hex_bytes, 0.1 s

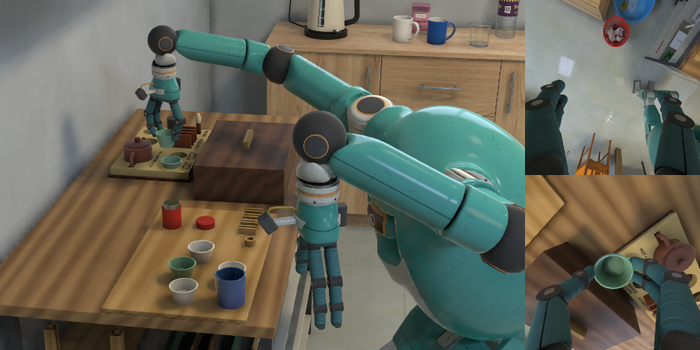R -236 737 1982, 0 100 0, -73 0 68, 45, tips 0 -31 145, 12 31 146, -12 32 146. L 77 632 1056, 0 100 0, -21 0 98, 126, tips 0 75 145, 12 -74 147, -12 -74 147. Base. Camera 876, 0 39 92, 100 0 0

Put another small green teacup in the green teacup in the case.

77D88088C800800800C22800800800800800800800800800800800800800800800000800800800800800800800800800800800800
